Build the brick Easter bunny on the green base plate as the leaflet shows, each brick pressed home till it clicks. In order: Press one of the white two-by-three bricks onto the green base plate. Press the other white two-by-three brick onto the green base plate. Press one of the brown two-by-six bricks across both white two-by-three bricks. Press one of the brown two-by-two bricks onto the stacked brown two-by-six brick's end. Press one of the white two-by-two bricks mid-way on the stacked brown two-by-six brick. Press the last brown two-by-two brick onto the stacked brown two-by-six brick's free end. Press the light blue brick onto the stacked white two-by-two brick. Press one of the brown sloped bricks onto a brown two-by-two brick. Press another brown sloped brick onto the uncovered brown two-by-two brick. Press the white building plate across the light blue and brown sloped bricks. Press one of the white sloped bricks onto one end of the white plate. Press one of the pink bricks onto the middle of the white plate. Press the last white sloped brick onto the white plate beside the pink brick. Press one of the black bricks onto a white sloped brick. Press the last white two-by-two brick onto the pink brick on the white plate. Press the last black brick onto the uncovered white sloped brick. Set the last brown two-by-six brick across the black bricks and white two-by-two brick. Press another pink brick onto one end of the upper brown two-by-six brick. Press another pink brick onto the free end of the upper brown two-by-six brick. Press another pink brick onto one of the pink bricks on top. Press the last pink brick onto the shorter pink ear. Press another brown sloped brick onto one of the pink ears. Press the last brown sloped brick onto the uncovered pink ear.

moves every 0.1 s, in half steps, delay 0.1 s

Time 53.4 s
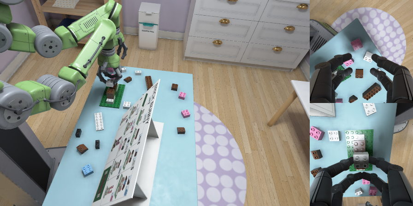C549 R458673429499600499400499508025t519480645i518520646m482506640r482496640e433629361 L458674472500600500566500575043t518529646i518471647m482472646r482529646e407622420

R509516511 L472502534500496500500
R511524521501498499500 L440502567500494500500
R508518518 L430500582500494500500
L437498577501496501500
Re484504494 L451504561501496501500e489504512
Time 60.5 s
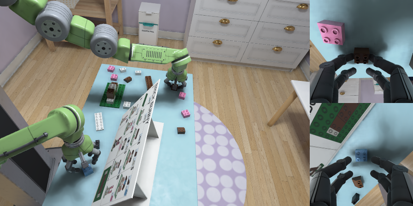C549 R448685331500600500417501444042t519471647i518529646m482529647r482472647e383634301 L538691449507592538402500518028t518522647i518478647m482482646r482519646e463617418

L511498502t500466481i500545471m500539474r500461473
L510476501t500468482m500527482r500473482
L491458498t500466482i500547471m500528482r500472482
L461448495501498501500
L430456491501496501500
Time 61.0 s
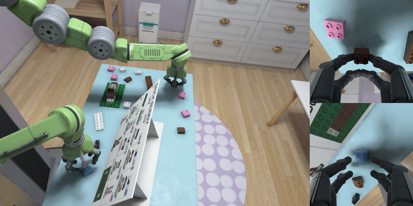C549 R448685331500600500417500444042t519471647i518529646m482529647r482472647e383635301 L534683449507592538402500518025t518520645i518479646m482495640r482505640e457621418

L409470488
L397486486500496503500
L394492486500494503500
L396494488500492503500
L396494488500492503500
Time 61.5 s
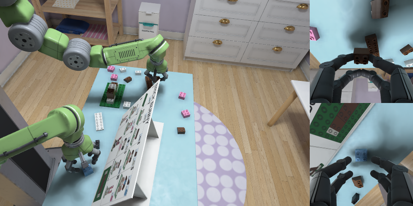C549 R448685331500600500417501444042t519471647i518529646m482529647r482472647e383635301 L510677446507592539401501515025t518519645i518479646m482495640r482505640e437631415

L394494486500494503500
L394494486500494503500
L394494486500494503500
L394494486500494503500
L399494488500494503500
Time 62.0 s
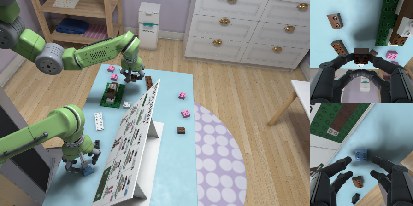C549 R448685331500600500417500444042t519471647i518529646m482529647r482472647e383635301 L481673442505592539401501510025t518519645i518479646m482495640r482505640e411636413

L404496490
L422502492500496503500
L447510493
L471514496
L490512499
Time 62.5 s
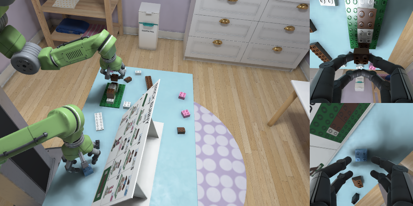C549 R448685331500600500417501444042t519471647i518529646m482529647r482472647e383635301 L461673439504592539400501508025t518519645i518479646m482495640r482505640e390636411

hold
hold
hold
L503522500
L501538501
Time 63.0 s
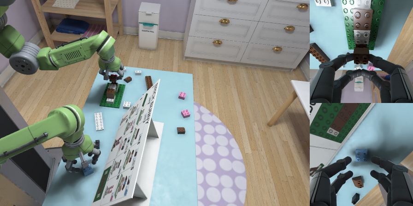C549 R448685331500600500417501444042t519471647i518529646m482529647r482472647e383635301 L460674439503592539400500507025t518519645i518479646m482495640r482505640e388636411

L501536499
L504522496t501467483i500548469m500528481r500472480
L503514497499500499500
L501512501
L500508500
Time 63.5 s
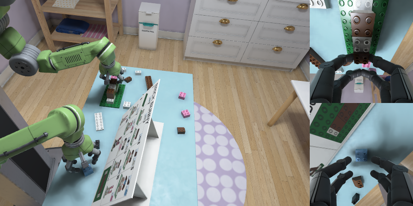C549 R448685331500600500417501444042t519471647i518529646m482529647r482472647e383635301 L460680439503592538400500507024t519519645i518479646m482495640r482505640e387638411

L501504499
L504504498
L508504499
L506504502
L502506504
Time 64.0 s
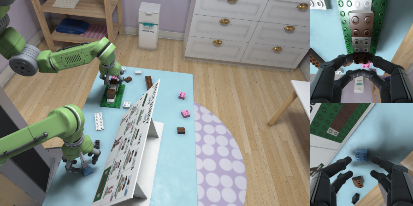C549 R448685331500600500417501444042t519471647i518529646m482529647r482472647e383635301 L460680438503592538400500507025t519520645i518479646m482495640r482505640e387638411

L500516503
L501526499
L501524499
hold
Li500547470
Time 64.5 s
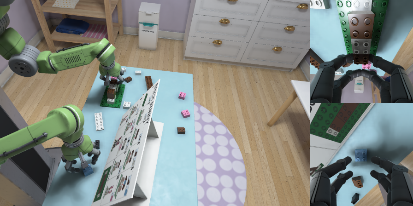C549 R448685331500600500417501444042t519471647i518529646m482529647r482472647e383635301 L460681439504592538400501507024t519519645i518479645m482495640r482505640e387639411

hold
R504506501 Lt500474488i500538480m500522486r500478486
R504518501 L501514501t500491497i500514496m500508496r500492496
R504532501 L503508500t500501500i500500501m500500501r500500501
R506536500 L503506500t500501500i500499500m500499500r500501500
R504534501t499503500i500498500m500497500r500503500 Lt500502500i500499500m500499500r500501500
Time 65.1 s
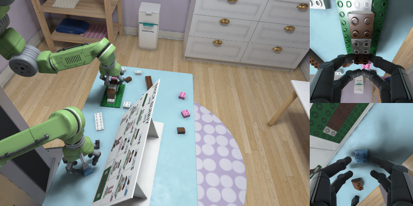C549 R448689331500600500417500444042t519471647i518529646m482529647r482472647e383636301 L460681439503593538400501507027t519521645i518478646m482494641r482506641e387639411

R503524500t499509500i500492500m500491500r500509500 L501504501t500502500i500499499m500499499r500501499
R503512500t500511500i500489500m500488500r500511500 L501498501t500506500i500495500m500492501r500508501
Rt500504499i500495499m500494499r500506499e476490482 L503480500t500508501i500493500m500484504r500516504e472480499
R503504500t500515494i500479492m500479491r500521491 L503460503t500506501i500494501m500483505r500517505
Rt500527486i500462480m500465480r500535480 L507440517497496500500t500502501i500498501m500486504r500514504
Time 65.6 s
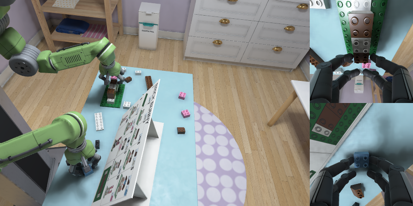C549 R448693331500600500417501444029t518479647i518523647m482519647r482481647e382637301 L460679439503592538400500507038t519527646i518473646m482487642r482514643e387638411

R503500500t500535481i500454472m500459473r500541473 L512434535492490501500m500491502
R504482504m500472481r500528481 L518452564486484501500i500501500r500505501
R505464512499502501500t500534481i500454471m500471481r500529481 L521478591483480501500
R510456541499506501500 L516504605483478501500
R511456569499510501500 L508518609482476500500
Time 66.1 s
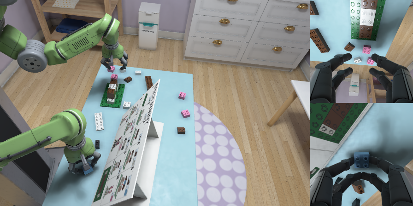C549 R449688333500600500416500445025t518481645i518521645m482505640r482495640e386637300 L463666454499596528400501495042t519529647i518471647m482472646r482528647e401633413

R514458590500514500500 L491526604481474497500
R513462600500518500500 L471526600481474497500
R513464603501520501500t500533482i500454472 L449526591481476497500
R513466603501520501500 L435526582483478495500
R515468604501520501500 L431524572486480495500
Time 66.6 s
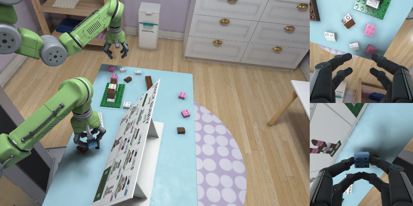C549 R451678355500600499410500457025t518481645i518522645m482505641r482495640e403638304 L457670477497599511403500475042t519529647i518471647m482472646r482528647e409632422

R515472604501522501500t500532483i500454473m500472481r500528481 L433520561488482495500
R515478604501522501500 L445518547491486498500
R515484604503522500500 L461514532496492499500e482490500
R515490607503522500500 L483508517
R515498607501522499500 L495504506500498500500
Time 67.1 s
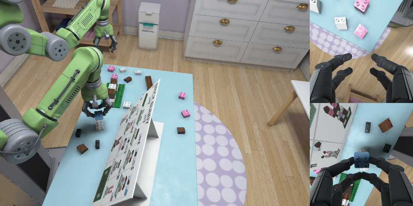C549 R454670382500600499403500475025t518481645i518521645m482505641r482495640e419636323 L441675491500600500408500462042t519529647i518471647m482472646r482529647e407632428

R515506607500522500500i500455473m500473482r500527482
R515512607503520500500
R515516607503520500500
R516518605503518500500
R516518600503516500500
